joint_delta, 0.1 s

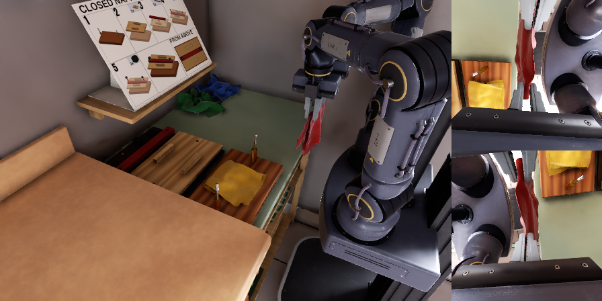R joints -121 -12 -71 113 -16 81 -31, 262 -74 249, -4 17 -99, 100 -5 -5, 3. L joints -29 6 19 107 -10 81 -41, 268 37 250, -5 -8 -100, -100 5 4, 11. Torso joints 438. Base. Camera 161 797 680, 35 -71 -61, -89 -45 1

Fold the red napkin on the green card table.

R633413647527442552545498 L463559523466488487545495 B500500500
